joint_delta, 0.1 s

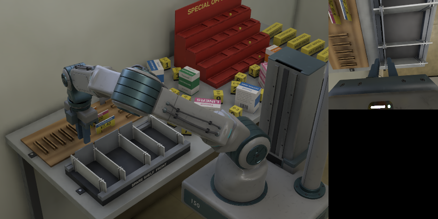R joints 17 50 -69 105 52 64 76, 280 -445 121, -1 0 -100, 1 100 0, 20. Torso joints 545. Base. Camera 965 611 1115, -57 -58 -58, -72 70 0

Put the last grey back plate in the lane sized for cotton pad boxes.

R557493497465480525474500 B500500500
